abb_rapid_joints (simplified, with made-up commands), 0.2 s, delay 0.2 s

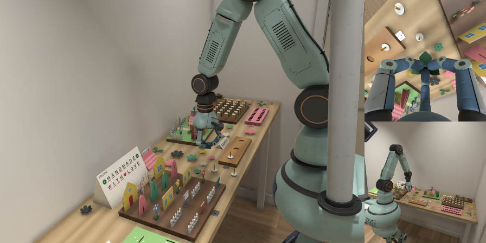R joints 7 20 130 3 23 -38, 350 -45 102, 1 1 -100, 88 47 1, 9, tips 0 -12 133, 11 7 132, -11 6 133. Torso joints 291. Base. Camera -28 827 616, 44 -81 -39, -89 -46 -5
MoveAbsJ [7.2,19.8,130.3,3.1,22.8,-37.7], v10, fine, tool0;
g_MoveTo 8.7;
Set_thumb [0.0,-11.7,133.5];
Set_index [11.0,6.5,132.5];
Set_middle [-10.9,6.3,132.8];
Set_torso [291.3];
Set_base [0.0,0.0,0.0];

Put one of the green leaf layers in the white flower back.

MoveAbsJ [19.4,22.5,133.0,7.3,17.9,-36.9], v300, fine, tool0;
g_MoveTo 0.0;
Set_thumb [0.0,-8.0,131.2];
Set_index [8.0,4.5,130.5];
Set_middle [-7.9,4.4,130.8];
